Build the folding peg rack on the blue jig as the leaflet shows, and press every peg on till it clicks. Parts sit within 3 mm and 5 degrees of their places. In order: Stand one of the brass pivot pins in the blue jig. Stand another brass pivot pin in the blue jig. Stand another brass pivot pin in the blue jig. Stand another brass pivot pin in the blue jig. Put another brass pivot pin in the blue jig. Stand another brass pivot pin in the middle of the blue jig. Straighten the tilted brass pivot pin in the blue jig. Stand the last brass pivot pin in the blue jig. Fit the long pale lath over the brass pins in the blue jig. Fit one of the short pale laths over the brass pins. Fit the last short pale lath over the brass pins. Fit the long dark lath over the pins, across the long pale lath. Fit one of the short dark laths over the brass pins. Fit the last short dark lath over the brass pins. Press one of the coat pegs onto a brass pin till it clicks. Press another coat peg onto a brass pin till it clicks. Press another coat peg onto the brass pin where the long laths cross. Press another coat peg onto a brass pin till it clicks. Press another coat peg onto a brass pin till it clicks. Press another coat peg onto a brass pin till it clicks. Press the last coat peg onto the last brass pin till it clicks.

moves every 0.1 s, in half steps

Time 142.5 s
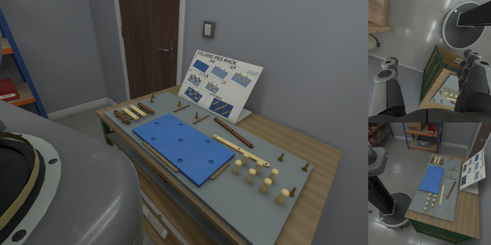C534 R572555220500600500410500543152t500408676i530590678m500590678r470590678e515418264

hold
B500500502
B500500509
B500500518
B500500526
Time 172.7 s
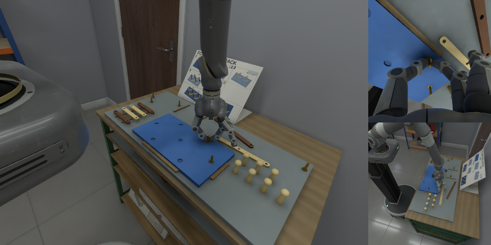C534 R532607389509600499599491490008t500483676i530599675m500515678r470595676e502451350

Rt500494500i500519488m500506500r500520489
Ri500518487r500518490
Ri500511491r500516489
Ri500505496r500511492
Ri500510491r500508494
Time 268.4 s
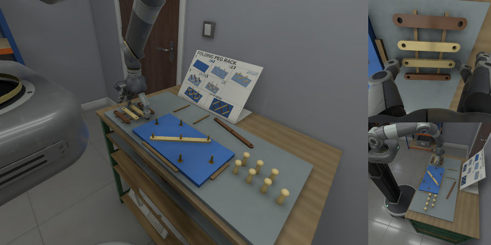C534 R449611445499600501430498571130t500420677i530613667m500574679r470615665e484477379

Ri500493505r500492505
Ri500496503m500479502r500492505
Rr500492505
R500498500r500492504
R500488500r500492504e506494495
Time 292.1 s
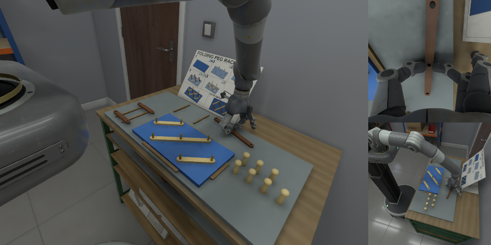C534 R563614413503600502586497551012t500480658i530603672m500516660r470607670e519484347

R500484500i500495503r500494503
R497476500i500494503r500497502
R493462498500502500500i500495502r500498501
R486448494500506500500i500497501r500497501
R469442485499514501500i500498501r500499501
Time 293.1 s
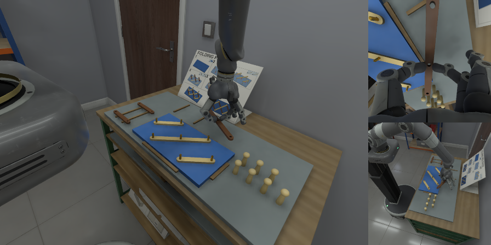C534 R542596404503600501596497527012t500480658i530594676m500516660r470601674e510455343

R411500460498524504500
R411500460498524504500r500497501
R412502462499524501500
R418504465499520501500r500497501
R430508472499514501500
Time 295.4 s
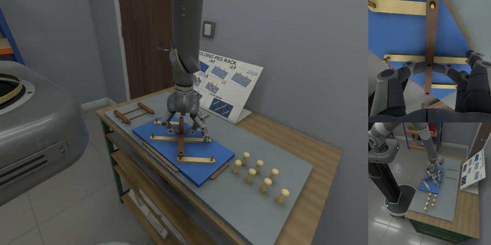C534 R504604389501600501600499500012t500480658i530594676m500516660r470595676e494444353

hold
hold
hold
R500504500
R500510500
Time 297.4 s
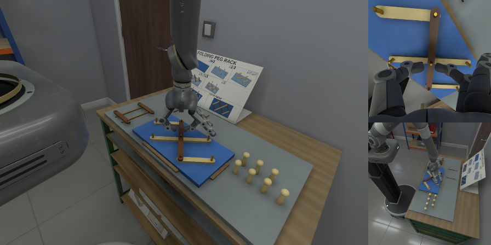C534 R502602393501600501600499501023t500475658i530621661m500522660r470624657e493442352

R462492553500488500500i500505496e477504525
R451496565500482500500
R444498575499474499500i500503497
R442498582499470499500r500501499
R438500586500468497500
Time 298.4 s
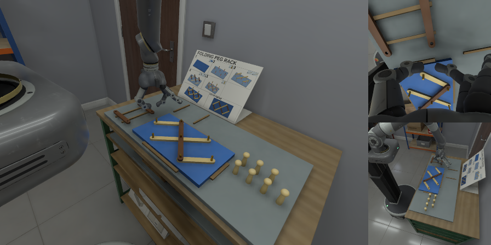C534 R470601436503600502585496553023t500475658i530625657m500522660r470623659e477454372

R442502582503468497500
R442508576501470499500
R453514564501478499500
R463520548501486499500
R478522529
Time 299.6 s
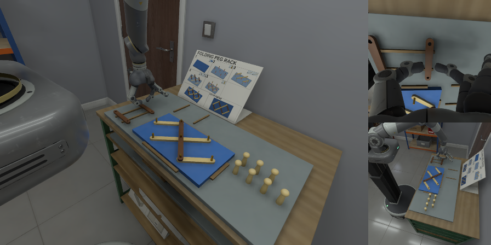C534 R456607455504600504571494570023t500475658i530625657m500522660r470623659e468468383

hold
R500508500499500501500
R501520499
R503530500
R503534500
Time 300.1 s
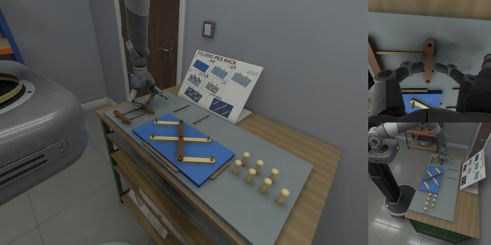C534 R457612455503600503571495570023t500475658i530625657m500522660r470623659e468472384

R501530499
R500520500
R499510499
hold
R500500500
Rt500504500m500495500r500502498
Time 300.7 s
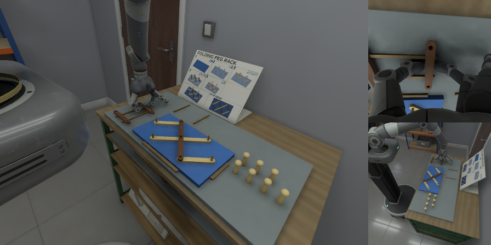C534 R457616455503600503571495570023t500475658i530625657m500522660r470623659e468475385

Rt500505500
Rt500505500m500494500
Rt500499499m500499499
Rt500504497i500497503m500491495r500501499
Rt500509495i500493506m500483490r500497502
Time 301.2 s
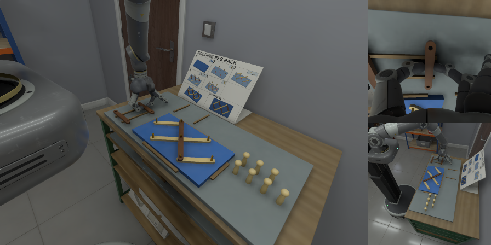C534 R457616455503600503571495570016t500478658i530624657m500518660r470622660e468475386

Rt500513493i500493506m500479487r500494505
Ri500492506m500480488r500493506
Rt500514493i500492506m500479488r500494504
Rt500513494i500492506m500479489r500495503
Ri500492505r500495503
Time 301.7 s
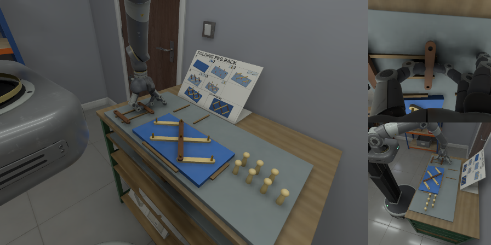C534 R457616455503600503571495570013t500480657i530612667m500516659r470610669e468475386

Ri500492505r500493504
Ri500492505m500479488r500492504
R500498500i500492505r500493504
R499488499r500493504
R500474497i500496502r500493504
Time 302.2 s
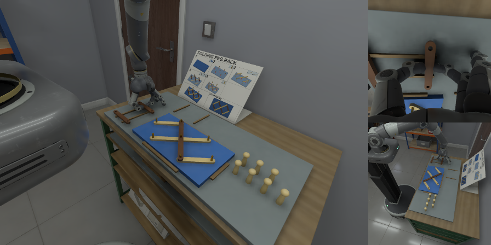C534 R457615455504600504571495570013t500480657i530603673m500516659r470603672e467474385

R506456495
R513444485499504501500i500499500e516456479
R531444466499512501500i500498501e528446468
R550452448500518500500i500497501r500499500e532440461
R564470431500522500500
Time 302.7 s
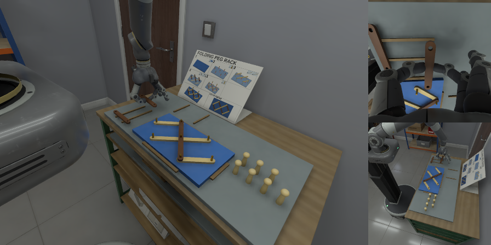C534 R463601448504600504576495564013t500480657i530598675m500516659r470597676e472460378

R570486423499526501500i500497501r500499500
R572496422499526501500i500497501r500498501
R575500422499524499500
R573500420499524499500
R573500420499526501500e538476459
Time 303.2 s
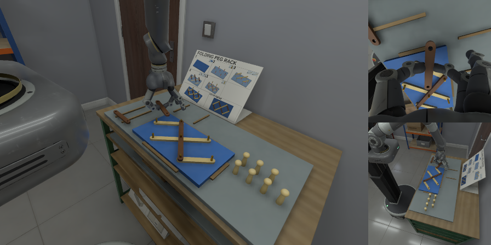C534 R482599428505600503589495546013t500480657i530595676m500516659r470595676e481449367

R575500422499526501500e540480457
R576500420499526499500e535482459
R573500420499524499500e532482459
R572500422500524500500
R573500423500524500500
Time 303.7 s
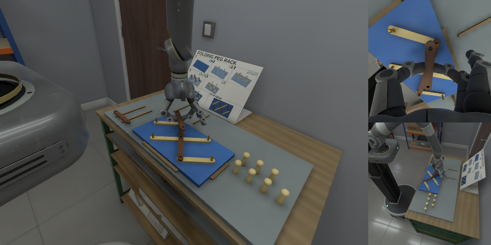C534 R504599404505600501598495521013t500480657i530594676m500516659r470595677e491444355

R572500422497524500500
R570502423499522499500
R567502429500520500500
R559506437500514500500
R547510451500508500500
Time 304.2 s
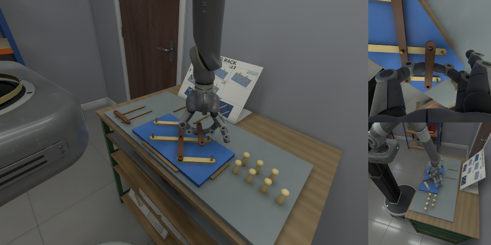C534 R522600385505600500600495502013t500480657i530594676m500516659r470595677e500443344

R529514467e525510480
R516516482
R507510493
hold
R500500500
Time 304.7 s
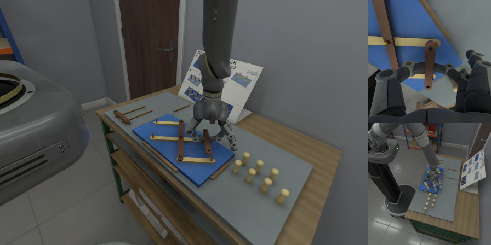C534 R528603378505600500600495500013t500480657i530594676m500516659r470595677e504445341

hold
hold
hold
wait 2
R508504500
R516508499499500501500
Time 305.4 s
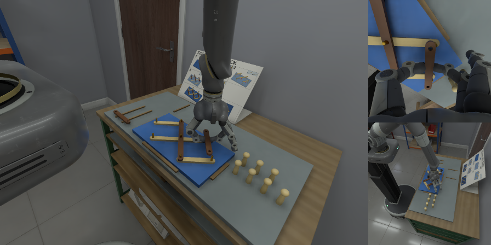C534 R529603378505600500600495500013t500480657i530594676m500516659r470595677e504445341

R518510499498500504500
R516512499498500504500
R510510499
R503508500
R499510501
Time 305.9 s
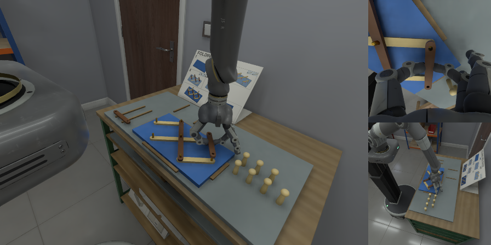C534 R532606378503600499600497500013t500480657i530594676m500516659r470595677e508449340

R499510501
hold
hold
hold
R499508499
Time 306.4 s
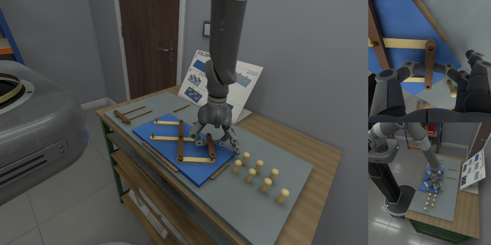C534 R532608378503600499600497500013t500480657i530594676m500516659r470595677e508450340

R501516499t500510495m500484491
R500516500t500503499m500494498
R500514500t500499500m500501500
R500508500t500498500m500501500
R500502500t500497499m500502499
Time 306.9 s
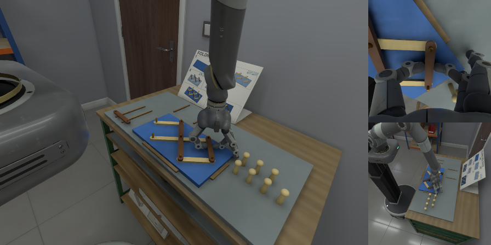C534 R532611378503600499600497500018t500477657i530594676m500519660r470595677e509453342

R500500500t500497499m500502499
Rt500497500
hold
R500498500t500500501m500501500
R500488500t500501500
R500474500t500498500i500506497m500505500r500505497
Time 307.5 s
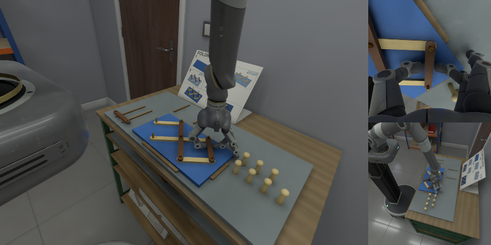C534 R532610378503600499600497500022t500475657i530594676m500521660r470595677e509452342

R499460501t500489500i500516492m500513500r500517491
R491454503500498500500t500485507i500517491m500521512r500517491
R477456511500492500500t500479517i500516490m500520517r500516490
R464464520499484501500t500475516i500514489m500524514r500511492
R453476525499476501500t500473511i500512491m500526507r500509493
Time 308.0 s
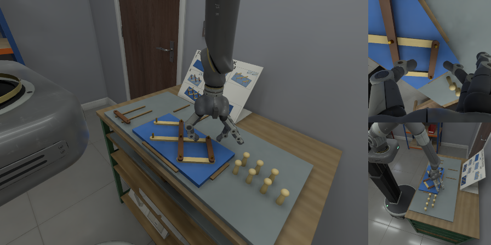C534 R528600380503600499600497504064t500457669i530614666m500544674r470614666e504443339

R448486527500472500500t500472504m500528502r500508493e483486508
R448492527500470500500t500473502i500504497m500527501e486492511
R451496524499468501500t500480500i500501499m500518500r500504496e485496514
R454500524499466501500t500487499r500505496
R457500524501466501500t500493499
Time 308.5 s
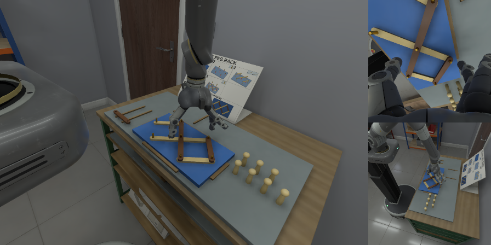C534 R513597388503600499593497536143t500417676i530623659m500583678r470622660e499441343

R457500524501466501500i500503497r500503497
R455500523500466500500t500499500
R455500523500468500500
R455500526500468500500
R455500523500468500500
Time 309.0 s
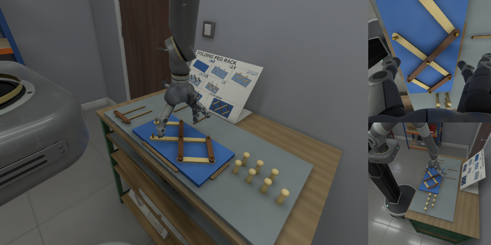C534 R501597395503600501577497564146t500414676i530622659m500584678r470625657e495440348

R457500521501466501500
R457500521500466503500
R455500523499468501500
R457500524500468500500
R455500523500466500500e494506514
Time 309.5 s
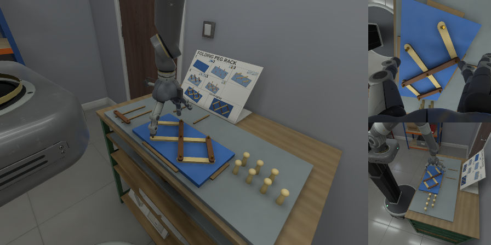C534 R490597400502600501555498584146t500414676i530622659m500584678r470625657e491441352

R455500523500466500500
R458500523500468500500
R457500524501468501500
R455500523501468501500
R455498523500466500500
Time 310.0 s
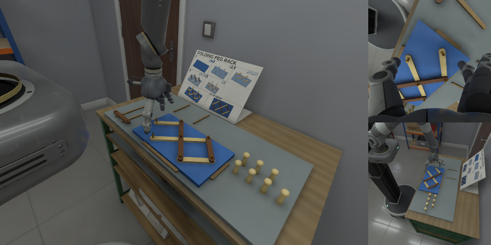C534 R477597407501600502525497597146t500414676i530622659m500584678r470625657e489443357

R457500524500466500500
R457500524500468500500
R455500523500468500500
R457500521500466500500
R455500523499466501500
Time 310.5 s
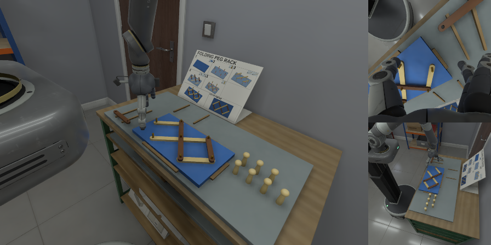C534 R464597414501600502488498599146t500414676i530622659m500584678r470625657e485446362

R457500524499468501500e497516514
R458500523500468500500e495516515
R455498523500466500500
R455500523501466501500
R455502526501468501500
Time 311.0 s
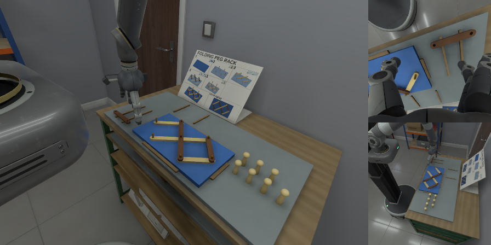C534 R452597420500600502460498592146t500414676i530622659m500584678r470625657e483450367

R453502525500468500500
R448504527500468500500
R447510528500470500500
R453518525500476500500
R460524521500484500500
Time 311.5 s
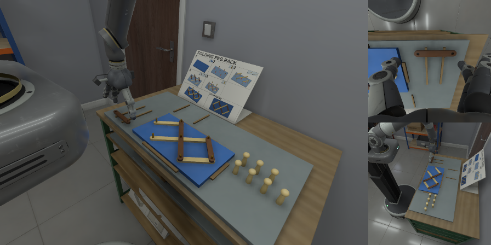C534 R437599428499600501433499574146t500414676i530622659m500584678r470625657e476456374

R474526513500490500500
R489520505
R499510501
R500502500
hold
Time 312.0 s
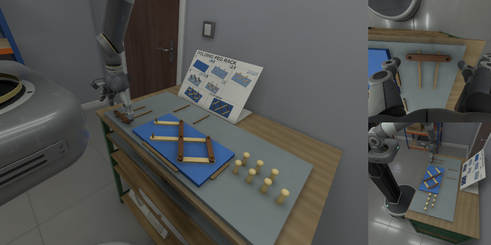C534 R434604430499600501430499571146t500414676i530622659m500584678r470625657e474460377

hold
hold
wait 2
R500508500
R500518500501500501500
R500526500
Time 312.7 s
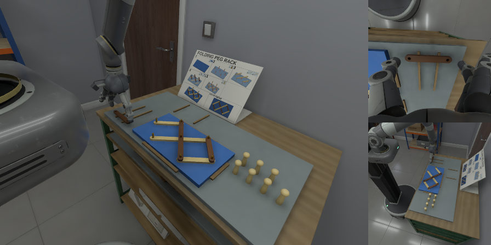C534 R434606430499600501430498571146t500414676i530622659m500584678r470625657e474461378

R501528501
R501524501e501520507
R500518500e501514504
Re500506503
hold
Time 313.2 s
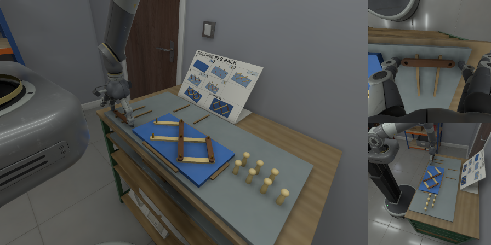C534 R434611430498600501430498571146t500414676i530622659m500584678r470625657e474466380

R501500499
Rt500504500i500502498m500496500
Rt500511500m500489500
Rt500504501m500495502r500499501
Rt500500499m500499500r500500501
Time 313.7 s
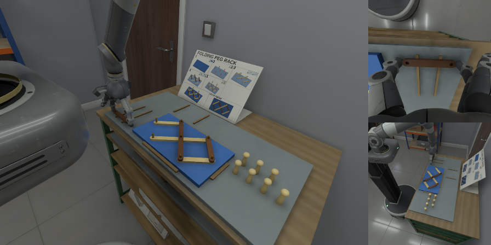C534 R434611430498600501430498571134t500421676i530621660m500578678r470625657e474466380

Rt500500501m500494501r500499501
Rt500506502i500499501m500485502r500495504
Rt500512503i500495504m500478502r500492507
Rt500513503i500492506m500481502r500492507
Rt500515502i500492506m500480501r500494505
